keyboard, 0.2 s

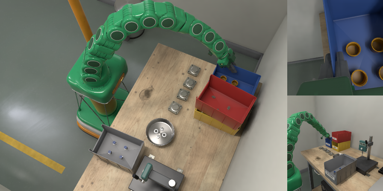R 384 1429 760, 57 77 -31, -46 -2 -89, 7. Camera 2417, -7 91 40, 100 8 0

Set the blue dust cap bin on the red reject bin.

> r15 w2 x7
